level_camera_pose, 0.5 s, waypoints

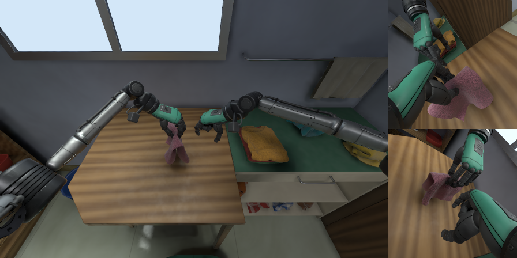R 52 445 409, -6 100 3, -91 -7 41, 39, tips 14 10 124, 15 84 125, 7 43 74, -10 41 66, -22 39 60. L -76 445 415, 6 100 -1, -100 6 -3, 6, tips 17 -40 123, 22 -61 126, 5 -60 126, -13 -56 123, -27 -55 109. Base. Head 0 41. Camera 1376, 0 70 71, 100 0 0
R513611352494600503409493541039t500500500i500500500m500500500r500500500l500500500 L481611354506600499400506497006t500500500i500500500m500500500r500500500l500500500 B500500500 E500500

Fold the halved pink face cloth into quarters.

Rm499500500l501500500 L481612354507600499400507497000t503469484i498522490m500512495r501503499
